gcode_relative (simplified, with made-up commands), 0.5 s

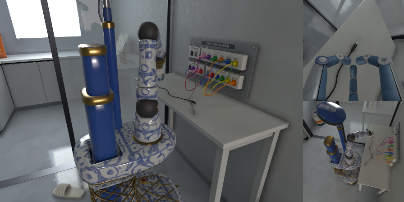R 319 439 54, 18 59 -79, 94 14 32, 14, tips 0 -15 132, 13 7 133, -13 7 133. Base. Camera -254 -765 443, 37 84 -39, 91 -41 -1

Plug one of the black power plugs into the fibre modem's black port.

G91 G1 X4.5 Y17.2 Z-15.4 A0.0 B0.0 C0.0 S18.8
M100 (thumb) 0.0 -3.1 0.0
M100 (index) 2.1 1.1 0.1
M100 (middle) -2.0 2.1 -0.1
